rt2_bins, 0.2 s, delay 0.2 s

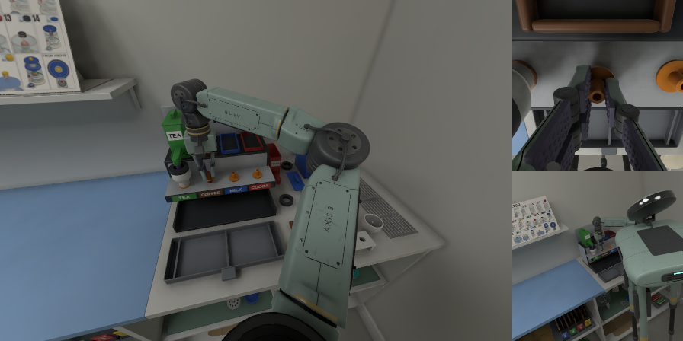R 640 281 186, 1 0 -100, 42 -91 0, 12. Base. Head 13 38. Camera 240 20 547, 77 18 -62, 23 -97 0

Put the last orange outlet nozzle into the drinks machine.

0 128 128 123 128 128 128 238 128 128 128 128 128
